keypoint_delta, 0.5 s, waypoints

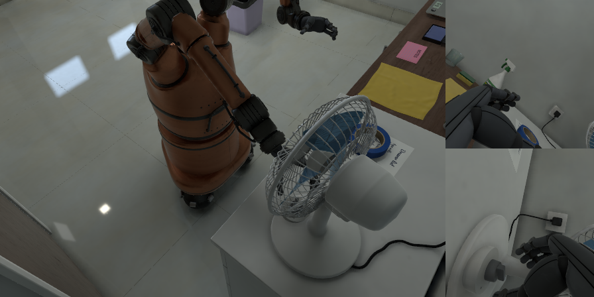R 129 674 394, -3 68 -73, 98 -12 -15, 57, tips 13 3 104, 18 75 106, 3 71 105, -11 71 103. L 269 601 942, -20 -13 -97, -98 7 19, 81, tips 13 10 103, 18 -89 104, 3 -89 105, -11 -90 102. Camera 1094, -5 78 62, 100 7 0

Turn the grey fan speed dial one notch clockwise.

R461458562496502502505501501t500499500i500502500m500504500r500505499 L500500500
